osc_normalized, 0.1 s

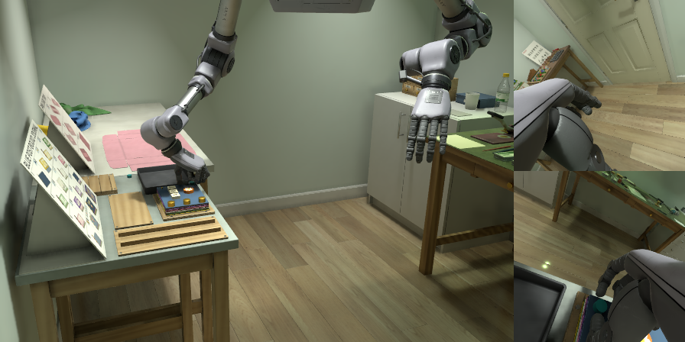R 107 -368 26, -8 -8 -99, -55 83 -3, 12, tips 15 27 108, 22 64 109, 5 43 67, -11 41 59, -27 39 54. L 217 314 266, 0 0 -100, -100 0 0, 96, tips 15 12 123, 26 -105 124, 5 -106 125, -16 -106 122, -40 -102 103. Base. Camera 1349 435 595, -85 -40 -33, -42 91 0

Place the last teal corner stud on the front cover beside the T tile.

[0.000, 0.000, 0.019, 0.000, 0.000, 0.000, 0.79, 0.000, 0.000, 0.000, 0.000, 0.000, 0.000, 0.000, 0.007, 0.014, 0.001, 0.003, 0.010, 0.001, -0.005, 0.013, 0.000, 0.000, 0.000, 0.000, 0.000, 0.000, -1.00, 0.000, 0.000, 0.000, 0.000, 0.000, 0.000, 0.000, 0.000, 0.000, 0.000, 0.000, 0.000, 0.000, 0.000, 0.000, 0.000, 0.000, 0.000]
